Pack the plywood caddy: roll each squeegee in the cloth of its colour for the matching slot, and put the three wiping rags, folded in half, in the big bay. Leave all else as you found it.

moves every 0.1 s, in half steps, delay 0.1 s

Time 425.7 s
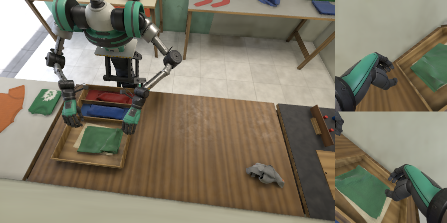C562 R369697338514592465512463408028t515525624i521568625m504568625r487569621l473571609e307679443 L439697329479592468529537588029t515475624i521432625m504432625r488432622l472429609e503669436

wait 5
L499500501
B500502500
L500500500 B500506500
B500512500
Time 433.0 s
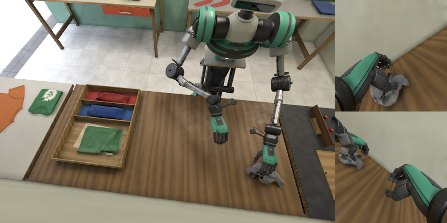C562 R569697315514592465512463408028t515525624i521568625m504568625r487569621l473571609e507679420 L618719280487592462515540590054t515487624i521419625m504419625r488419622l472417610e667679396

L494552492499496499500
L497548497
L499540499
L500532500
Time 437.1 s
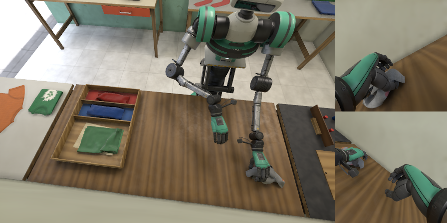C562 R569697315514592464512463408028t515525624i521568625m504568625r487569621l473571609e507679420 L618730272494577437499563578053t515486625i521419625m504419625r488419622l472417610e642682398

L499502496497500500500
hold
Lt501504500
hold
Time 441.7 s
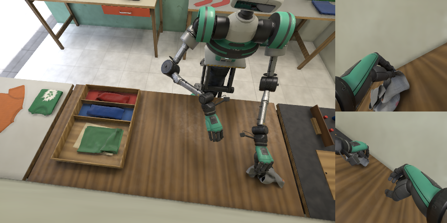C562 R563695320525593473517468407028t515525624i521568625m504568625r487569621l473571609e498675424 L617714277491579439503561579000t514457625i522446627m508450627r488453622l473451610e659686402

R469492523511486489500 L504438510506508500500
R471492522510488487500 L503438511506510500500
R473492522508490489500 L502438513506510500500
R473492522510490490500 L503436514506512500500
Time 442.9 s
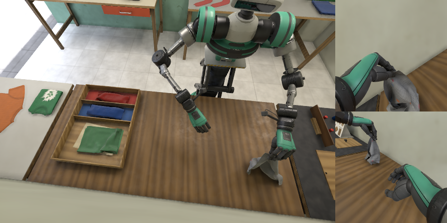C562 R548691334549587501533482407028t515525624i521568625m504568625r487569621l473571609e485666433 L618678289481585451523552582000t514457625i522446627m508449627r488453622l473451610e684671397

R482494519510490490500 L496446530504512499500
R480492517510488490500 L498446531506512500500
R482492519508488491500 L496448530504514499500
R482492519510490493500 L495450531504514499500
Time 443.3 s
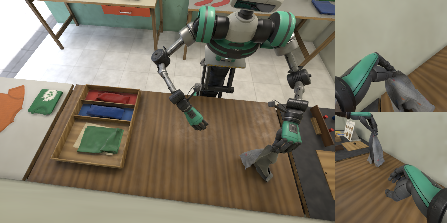C562 R544689338555583510540485409028t515525624i521568625m504568625r487569621l473571609e484666434 L617667295477587456531550581000t514457625i522446627m508449627r488453622l473451610e689666396

R482494519510492493500 L492454534504514499500
R483494517510490493500 L489450537504514499500
R485494519510490493500 L486452540504514499500
R486494517510490493500 L484454540503514497500
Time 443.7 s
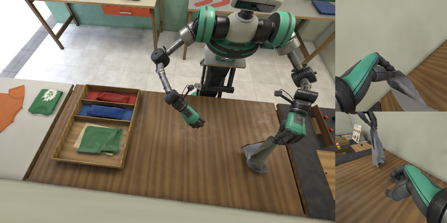C562 R541688342558579520545489411028t515525624i521568625m504568625r487569621l473571609e484665434 L615657303474588460539547579000t514457625i522446627m508449627r488453622l473451610e692662396

R485494516508490491500 L481456543503514497500
R485494516508490491500 L479456544504514499500e510476493
R486494517508490494500 L481458546504514499500
R486494517508492494500 L479460547504516499500
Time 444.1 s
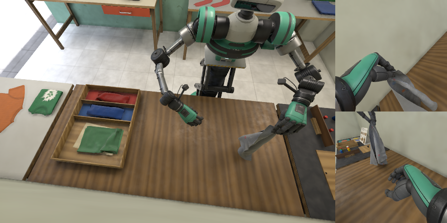C562 R538687346560574529550492414028t515525624i521568625m504568625r487569621l473571609e484665434 L611649312472589465547545576000t514457625i522446627m508448627r488453622l473451610e694657394

R487492516510490493500 L477462547504516499500
R487494516510490493500 L477462547504514499500
R490492516508490491500 L477464547504514496500
R490494516508490491500 L479466547504514496500
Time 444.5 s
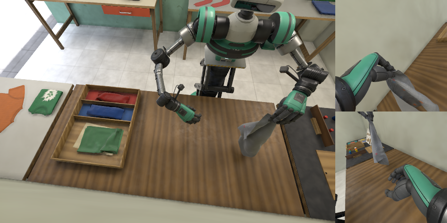C562 R536685349562569537556494417028t515525624i521568625m504568625r487569621l473571609e484665433 L606641322470591470555542572000t514457625i522446627m508448627r488453622l473451610e693654393

R492494514508492494500 L479468547504516499500
R492494514508492494500 L479470547504516499500
R493494516508492494500 L479470550503516497500
R493494516508492494500e499492496 L478472551503514497500
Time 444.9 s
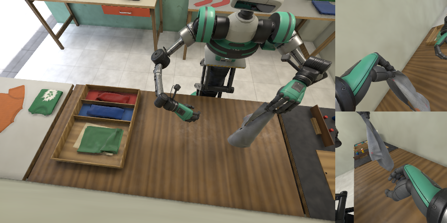C562 R534684353563564545560496420028t515525624i521568625m504568625r487569621l473571609e484665432 L602635332469592475564539566000t514457625i521446627m508448627r488453622l473451610e692652391

R493492513508492494500 L478474551503514497500
R493492513508492494500 L478474551503514497500
R495494514508492494500 L477476553503516497500
R496494513507492496500 L477476553503516497500
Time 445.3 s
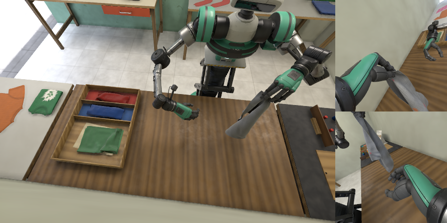C562 R533682356563558552565498424028t515525624i521568625m504568625r487569621l473571609e484664431 L597630342469593480571537560000t513457625i521446627m509448628r488453622l473451610e690649389

R497494511507492496500 L478480548503514497500
R497494511507494496500 L481484543503512497500
R499496507506496497500 L483488534501510499500
R499498504503496497500 L489492526501506499500
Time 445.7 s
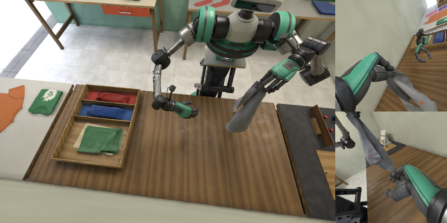C562 R532681358562554557568500426028t515525624i521568625m504568625r487569621l473571609e485664431 L593626351469594484576535554000t513457625i521446627m509448628r488453622l473451610e688647387

R500498503 L493494516501504499500
hold
hold
hold
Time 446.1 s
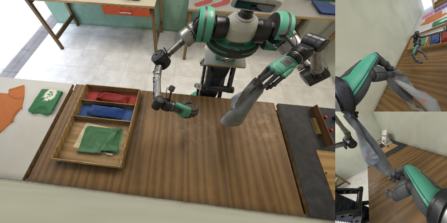C562 R532681359562553558569500427028t515525624i521568625m504568625r487569621l473571609e485664430 L592626353469594485577534553000t513457625i521446627m509448628r488453622l473451610e687646386

hold
hold
hold
hold
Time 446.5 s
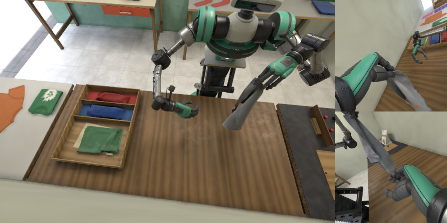C562 R532681359562553558569500427028t515525624i521568625m504568625r487569621l473571609e485664430 L593626353469594485577534553000t513457625i521446627m509448628r488453622l473451610e687646386

hold
hold
hold
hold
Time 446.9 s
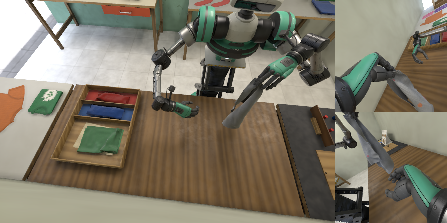C562 R532681359562553558569500427028t515525624i521568625m504568625r487569621l473571609e485664430 L593626353469594485577534553000t513457625i521446627m509448628r488453622l473451610e687646386

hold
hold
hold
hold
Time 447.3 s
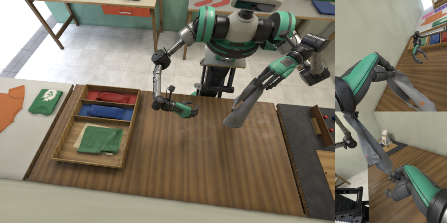C562 R532681359562553558569500427028t515525624i521568625m504568625r487569621l473571609e485664430 L593626353469594485577534553000t513457625i521446627m509448628r488453622l473451610e687646386

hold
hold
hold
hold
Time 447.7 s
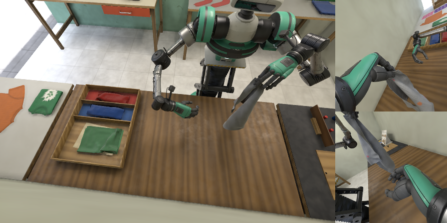C562 R532681359562553558569500427028t515525624i521568625m504568625r487569621l473571609e485664430 L593626353469594485577534553000t513457625i521446627m509448628r488453622l473451610e687646386

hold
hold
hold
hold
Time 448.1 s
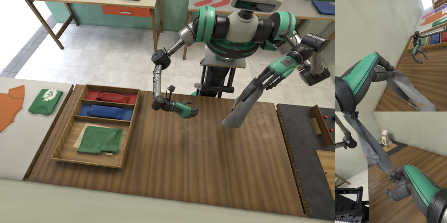C562 R532681359562553558569500427028t515525624i521568625m504568625r487569621l473571609e485664430 L593626353469594485577534553000t513457625i521446627m509448628r488453622l473451610e687646386

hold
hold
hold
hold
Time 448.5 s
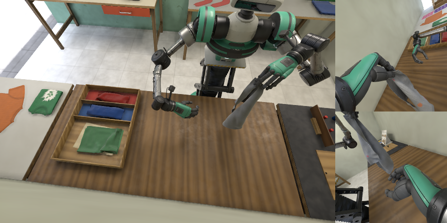C562 R532681359562553558569500427028t515525624i521568625m504568625r487569621l473571609e485664430 L593626353469594485577534553000t513457625i521446627m509448628r488453622l473451610e687646386

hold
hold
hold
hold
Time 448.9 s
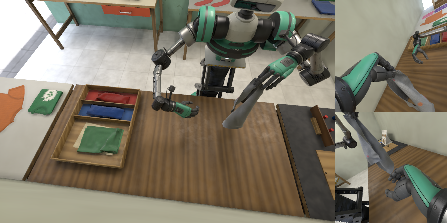C562 R532681359562553558569500427028t515525624i521568625m504568625r487569621l473571609e485664430 L593626353469594485577534553000t513457625i521446627m509448628r488453622l473451610e687646386

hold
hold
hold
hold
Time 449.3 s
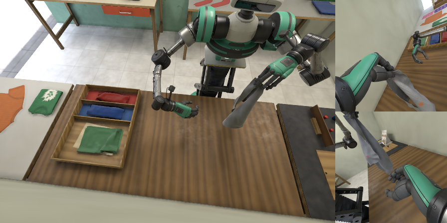C562 R532681359562553558569500427028t515525624i521568625m504568625r487569621l473571609e485664430 L593626353469594485577534553000t513457625i521446627m509448628r488453622l473451610e687646386

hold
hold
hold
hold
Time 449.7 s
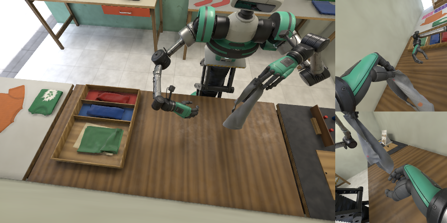C562 R532681359562553558569500427028t515525624i521568625m504568625r487569621l473571609e485664430 L593626353469594485577534553000t513457625i521446627m509448628r488453622l473451610e687646386

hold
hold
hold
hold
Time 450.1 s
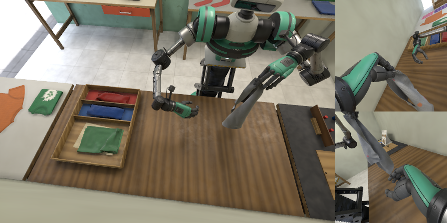C562 R532681359562553558569500427028t515525624i521568625m504568625r487569621l473571609e485664430 L593626353469594485577534553000t513457625i521446627m509448628r488453622l473451610e687646386

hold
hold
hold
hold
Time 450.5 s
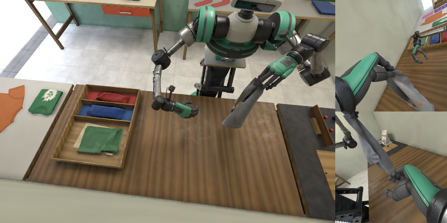C562 R532681359562553558569500427028t515525624i521568625m504568625r487569621l473571609e485664430 L593626353469594485577534553000t513457625i521446627m509448628r488453622l473451610e687646386

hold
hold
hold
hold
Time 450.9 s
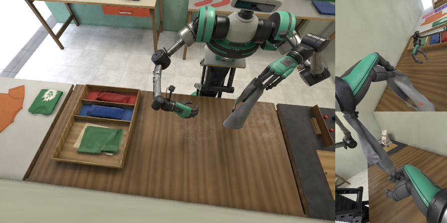C562 R532681359562553558569500427028t515525624i521568625m504568625r487569621l473571609e485664430 L593626353469594485577534553000t513457625i521446627m509448628r488453622l473451610e687646386

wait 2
R503498500 L500500500500502500500
R507498498 L500500500500504500500
R513498496501500499500 L500498500500506500500
R515500493 L501498501500508500500
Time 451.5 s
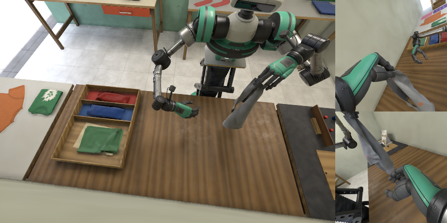C562 R534681358562553558569500427028t515525624i521568625m504568625r487569621l473571609e485664430 L592626353469594486579534552000t513457625i521446627m509448628r488453622l473451610e687647386

R518500490503502500500 L501498501500510500500
R521498490 L500500500499512501500
R524498490501502499500 L500500500499514501500
R525498488 L500500500500514500500
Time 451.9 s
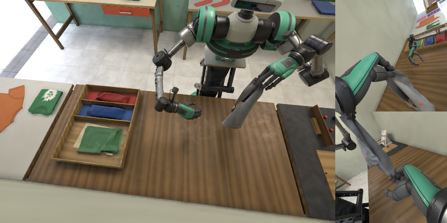C562 R538681356562552558568500427028t515525624i521568625m504568625r487569621l473571609e487665428 L593626353467594488582535545000t513457625i521447627m509448628r488453622l473451610e687648386

R525498488 L500498500500514500500
R524496490 L501498499500512500500
R524498490501502499500 L501500499500512500500
R524498490 L500500500500514500500
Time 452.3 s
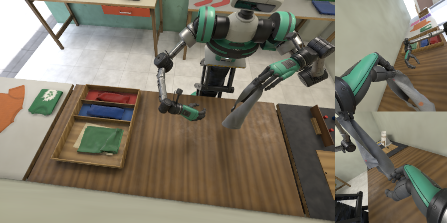C562 R543680354563551558568500426028t515525624i521568625m504568625r487569621l473571609e489666425 L593626353466594491586534537000t513457625i521447627m509447628r488453622l473451610e686648386

R524498490501502499500 L500500500500514500500
R524498490 L500498500500514500500
R524498490501502499500 L500498500500512500500
R525498488 L500498500500512500500
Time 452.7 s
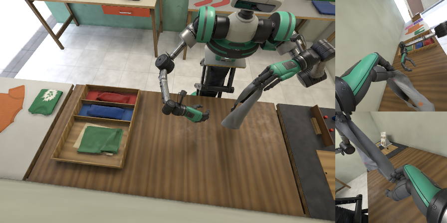C562 R548680351564550558567500426028t515525624i521568625m504568625r487569621l473571609e491667423 L592626353466594495589534529000t513457625i521447627m509447628r488453622l473451610e685649385

R524498490 L500500500500514500500
R524498490501502499500 L501500499500514500500
R524498490 L500500500500512500500
R524498490 L500500500500512500500
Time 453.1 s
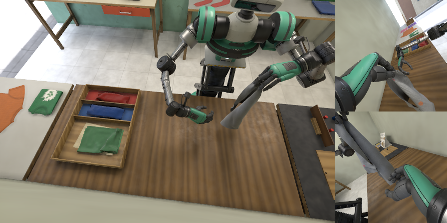C562 R553680349565549558566501425028t515525624i521568625m504568625r487569621l473571609e494668421 L593626353465594498592534521000t513457625i521447626m509447628r488453622l473451610e683649385

R524498490500502497500 L500498500500514500500
R525498488 L500498500500514500500
R524498490 L500498500500512500500
R522498488 L500500500500512500500
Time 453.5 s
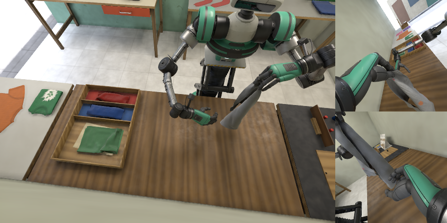C562 R558679347566548557566500424028t515525624i521568625m504568625r487569621l473571609e496669419 L592626353465594501593534512000t513457625i521447626m509447628r488453622l473451610e681649384

R521498490501502499500 L500500500500512500500
R517498491 L500500500500510500500
R513498496 L500498500500506500500
R508498497 L500498500500504500500
